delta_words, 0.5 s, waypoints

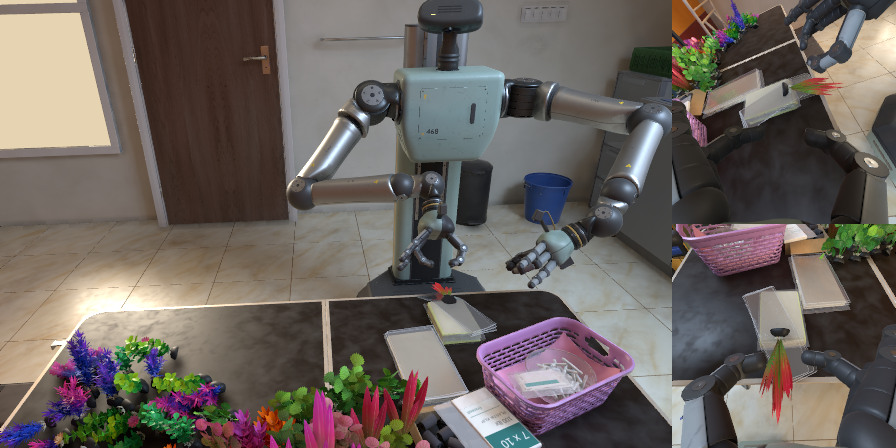R 245 578 984, 1 62 -79, -99 -7 -7, 36, tips 0 -28 129, 23 103 129, 0 26 131, -23 98 133. L 393 564 935, -87 48 -9, 12 38 92, 41, tips 0 30 129, 23 -102 129, 0 -28 131, -23 -102 129. Camera 673, -1 42 91, 100 3 0

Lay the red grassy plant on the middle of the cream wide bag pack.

R right 2 down 3 away 2 cw 1 close 1t500501500i500500500m500500500r500504496 L away 1 open 1t500500500i500499500m500500500r500499500
